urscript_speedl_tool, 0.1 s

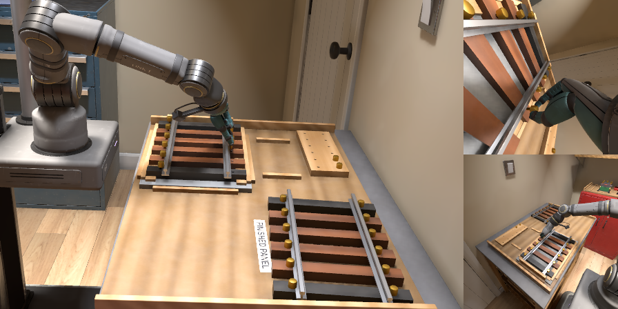R 28 497 1184, 45 89 -4, 8 0 100, 4, tips 13 27 104, 14 50 105, 5 37 54. Base. Camera 578, 2 41 91, 100 -6 0

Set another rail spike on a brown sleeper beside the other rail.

speedl(in_tool([0.000, 0.000, 0.000, 0.00, 0.00, 0.00]), a=5)
rq_move(255)
set_thumb([0.000, 0.000, 0.000])
set_index([0.000, 0.000, 0.000])
set_middle([0.000, 0.000, 0.000])
set_base([0.000, 0.000, 0.00])
